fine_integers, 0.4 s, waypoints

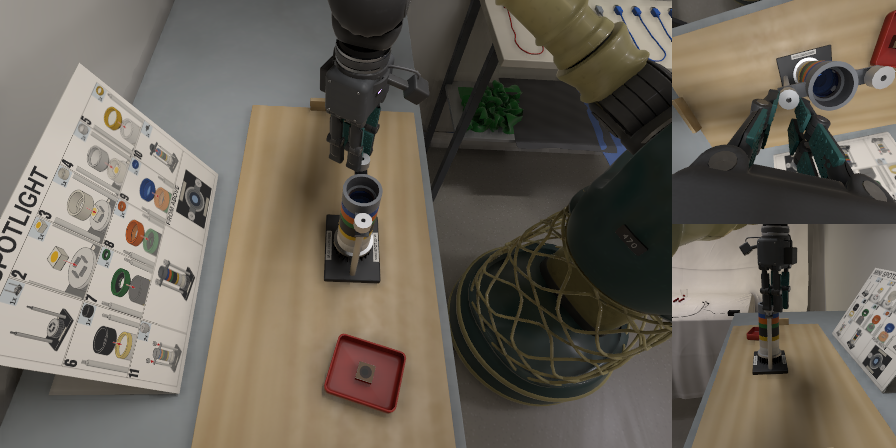R 690 -262 214, 0 1 -100, 82 58 1, 24. Camera 895 86 655, -25 -46 -85, -91 41 5
68980,-26163,21426,-14453,-27850,-138,2366

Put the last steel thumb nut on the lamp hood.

68427,-26434,21284,-18140,-25604,-162,1355
